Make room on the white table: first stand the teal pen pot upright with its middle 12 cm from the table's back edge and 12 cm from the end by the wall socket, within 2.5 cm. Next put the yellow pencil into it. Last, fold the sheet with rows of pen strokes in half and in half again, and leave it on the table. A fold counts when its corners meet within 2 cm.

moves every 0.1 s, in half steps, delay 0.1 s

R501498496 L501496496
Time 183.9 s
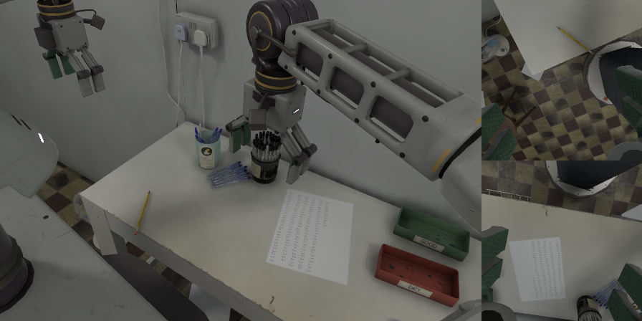C539 R517593372499600500423500564112e568553286 L415588430500600501577500436112e331557381

L502504499
L504518505501500498500
L507538517505502494500
L512558526508502491500
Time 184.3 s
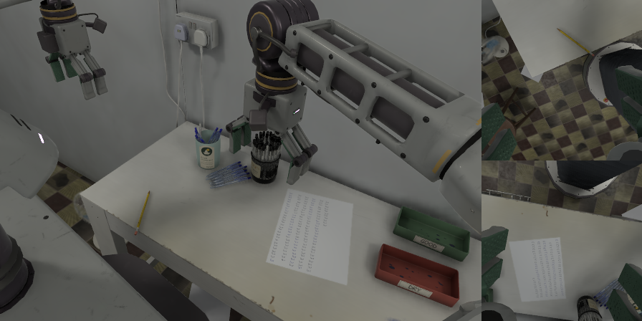C539 R517594371499600500423500564112e568553286 L416591431502600501577500436112e330558381

L515574531507502489500e490534515
L517580535509502489500e493530512
L519584536509502489500e493528512
L519584536509502489500e495522512
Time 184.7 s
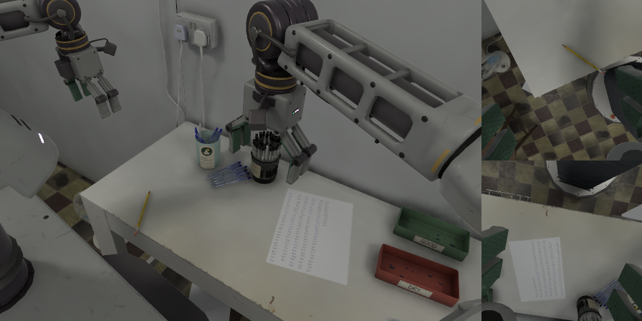C539 R517594372499600499423500564112e568553286 L419609439509599507576498435112e328566384

L520582538511502488500
L522582537512504486500
L532578536514504485500
L544570537516504485500
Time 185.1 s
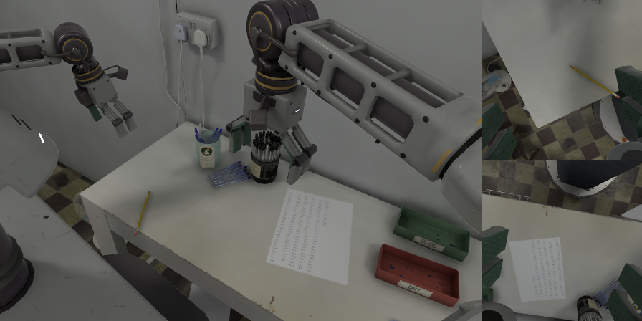C539 R517594372499600500423500564112e568553286 L424628448519597514574495433112e327570387

L556564535520504482500
L565558537522504481500
L569556536523504481500
L572556537523504481500
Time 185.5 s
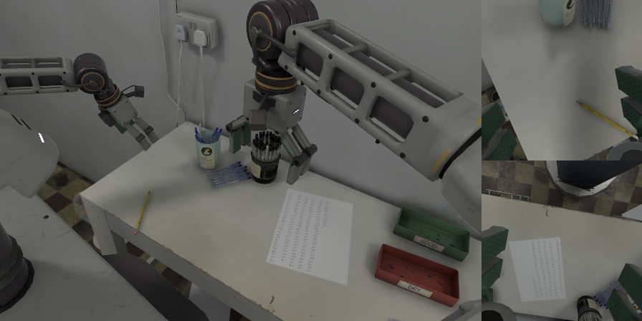C539 R517594372499600500423500564112e568553286 L437643457531591526571496430112e330578394

L571554535523504481500
L569554536523504481500
L567552534523504481500
L564550533522504481500
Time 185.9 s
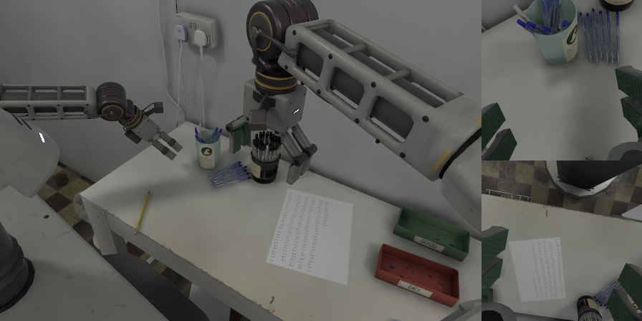C539 R517594372499600500423500564112e568553286 L452656466545581539568498426112e334594404

L549538525519502486500
L534524515514502490500
L517512508
L507502502
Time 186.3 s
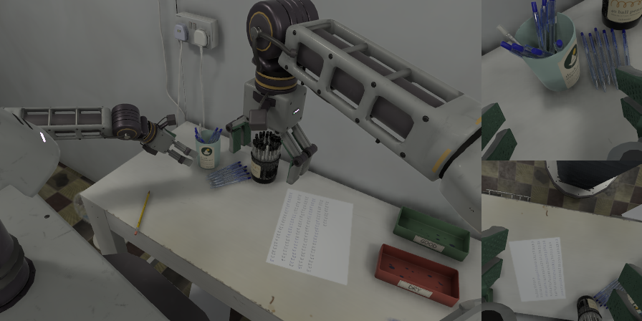C539 R517594372499600499423500564112e568553286 L462664471553571546566500425112e338610408

L500496500
hold
hold
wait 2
L499494496
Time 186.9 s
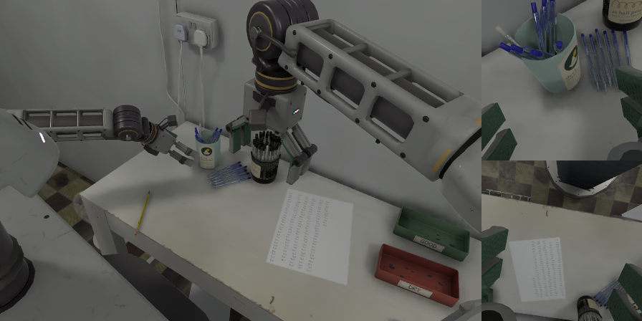C539 R517594372499600499423500564112e568553286 L463665472553571546566500425112e339611408

hold
L499494496
hold
L501496496502500499500
L501496498
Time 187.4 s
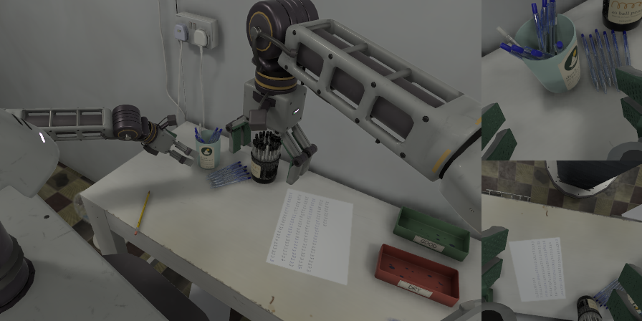C539 R517594372499600499423500564112e568553286 L462664471553571546566500425112e339611408

L511500507505500494500
L522504518511500488500
L536510529517498480500
L547512538520498475500
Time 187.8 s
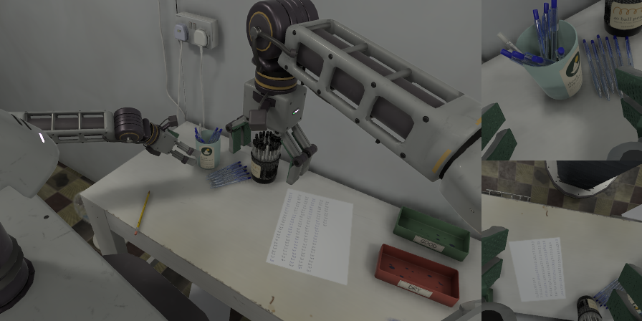C539 R517593371499600500423500564112e568553286 L465665474556567549566500425112e340614408

L552516541520500475500
L550516542520500477500
L544516537516500483500
L541518532511500488500
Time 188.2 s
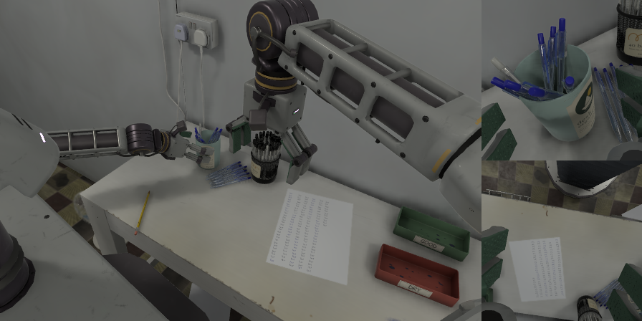C539 R517594372499600500423500564112e568553286 L476669483566548558566500425112e346629409

L534514523508498493500
L524506516505498496500
L511500507503500497500
hold
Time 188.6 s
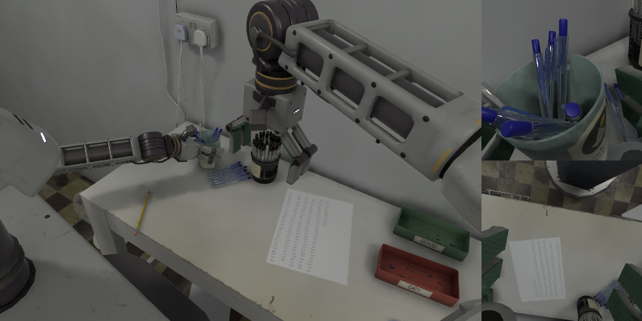C539 R517594372499600499423500564112e568553286 L483673489568541561566500425112e354640409

hold
L499496498500500500466
L499496498
hold
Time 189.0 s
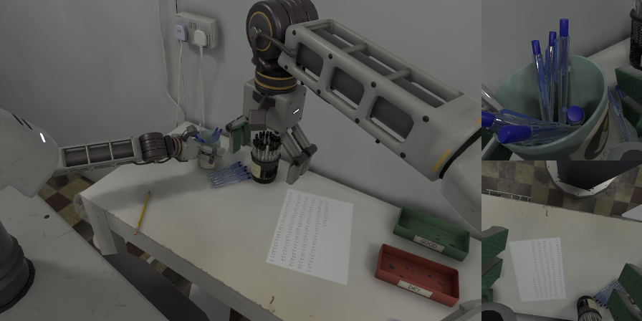C539 R517593371499600500423500564112e568553286 L483673490569540561566500425111e354640409

hold
hold
hold
hold
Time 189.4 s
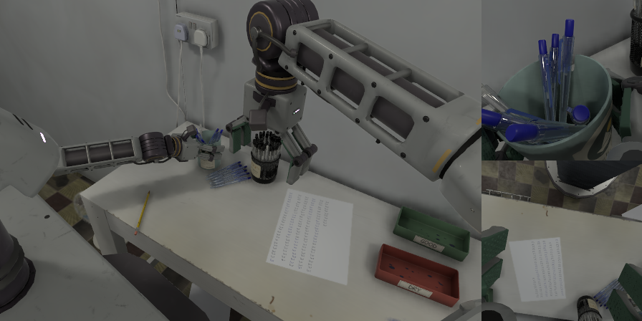C539 R517594372499600499423500564112e568553286 L483673490569540561566500425082e354640409

hold
L501494496
L499486496
L499476498
L501468498
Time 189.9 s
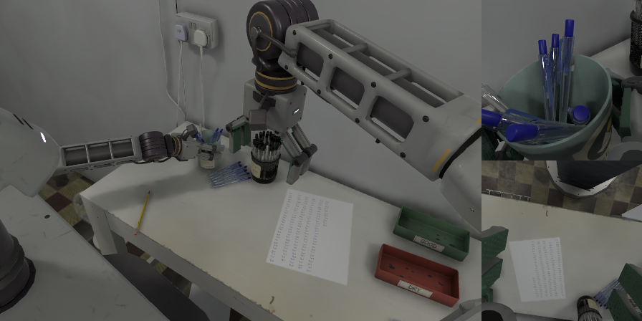C539 R517594372499600499423500564112e568553286 L483672490569540561566500425082e354640409

L501470496
L501480496
hold
L499496498
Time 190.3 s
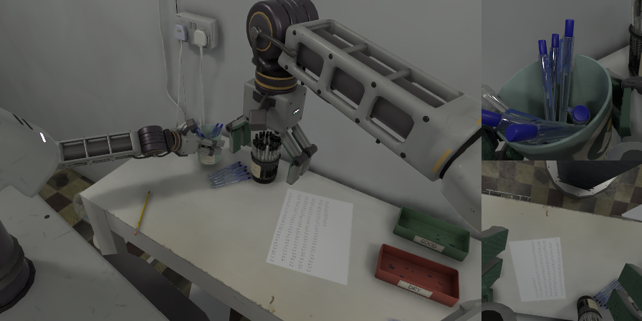C539 R517594372499600499423500564112e568553286 L483668490569540561566500425082e354637410

hold
L498496499
L492496509
L482496522
L468496541
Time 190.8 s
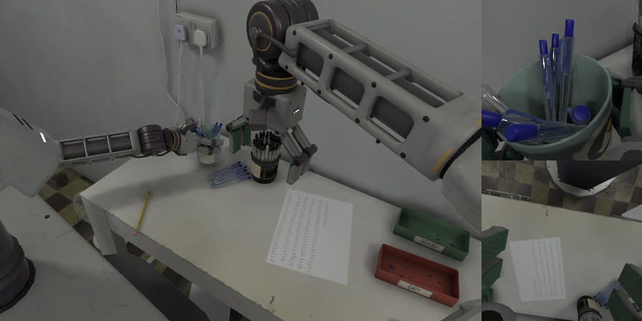C539 R517594372499600500423500564112e568553286 L482668492569540561566500425082e353637410

L456498557
L449498567
L448498570
L453502560
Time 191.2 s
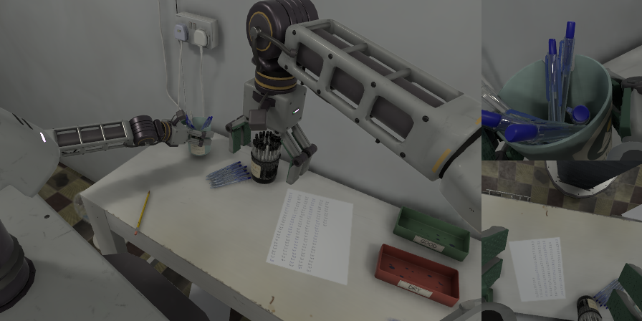C539 R517594372499600500423500564112e568553286 L472668505569540560566500425082e351630412

L465506544
L480512525
L489516512
L497514503
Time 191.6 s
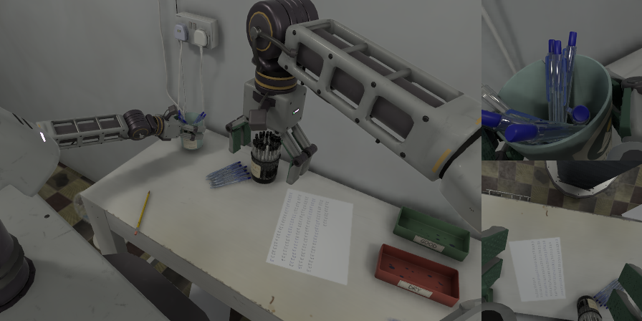C539 R517594372499600500423500564112e568553286 L465671514569540560566500425082e352625414

L499508498
L501500496
L499500496
hold
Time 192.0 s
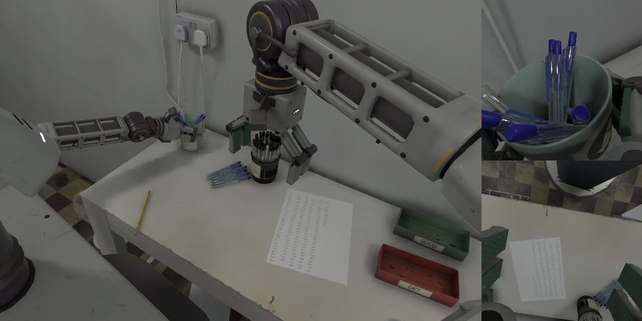C539 R517593371499600500423500564112e568553286 L465673515569540561566500425082e352626414

hold
L499500496500500500530
hold
hold
hold
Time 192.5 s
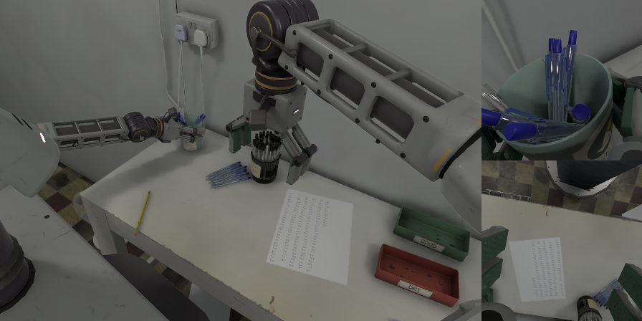C539 R517594372499600499423500564112e568553286 L465674515569540561566500425091e352626414

hold
hold
L501496496
hold
L495494491
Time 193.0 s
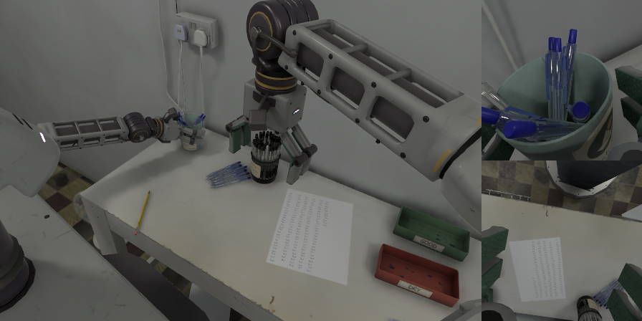C539 R517593372499600500423500564112e568553286 L465674515569540561566500425112e352626414

L487488483497500503500
L472478469492498509500
L455470455489498514500
L450472444486496515500
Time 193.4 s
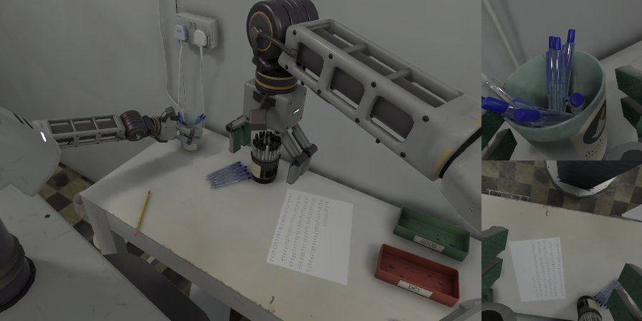C539 R517594372499600499423500564112e568553286 L461672512567544560567500425112e349622413

L454480436481492514500
L466488433479486513500
L476498434477482513500
L482504432475480514492
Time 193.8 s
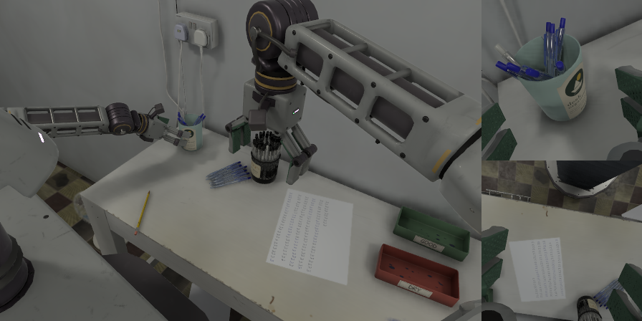C539 R516593371499600499423500564112e568553286 L452667499558558557572497430112e339609409

L484506432476478511500
L484506432476476511481
L483506434474478512500
L484504432474478512485
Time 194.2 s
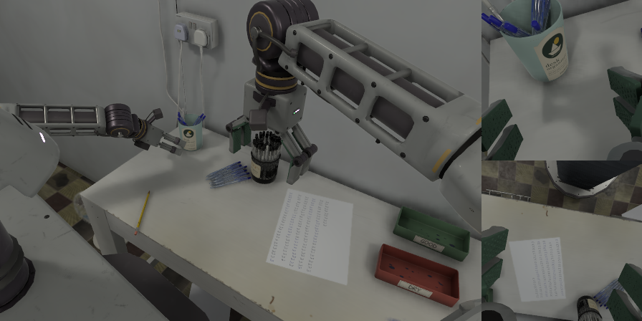C539 R517594372499600499423500564112e568553286 L448669485543572554583493444096e337605407

L484506432475478514500
L484506432475478514486
L486506431474476512500
L486504431474476512486
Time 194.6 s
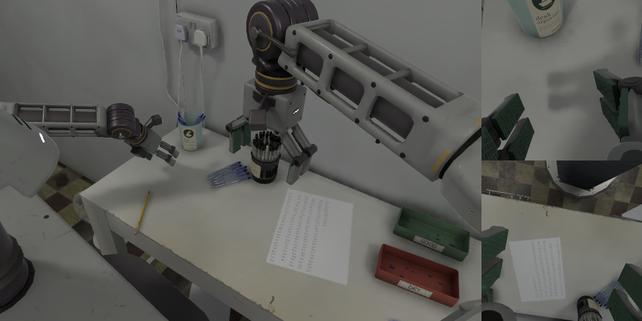C539 R517594372499600499423500564112e568553286 L444671471527585545592491461073e337604407

L486504431474478512500
L484504432474478512486
L484506432474478512500
L487508435474478512492
